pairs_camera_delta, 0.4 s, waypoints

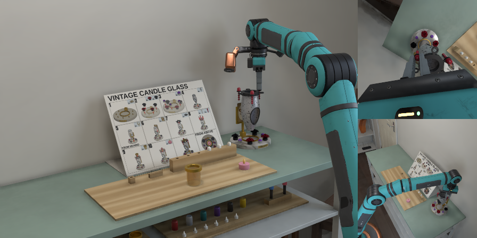R 321 -131 1901, 6 96 27, -15 28 -95, 12. Camera 1424, -4 -96 -27

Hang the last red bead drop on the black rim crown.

position x=+0 y=+0 z=+0 grip=+15
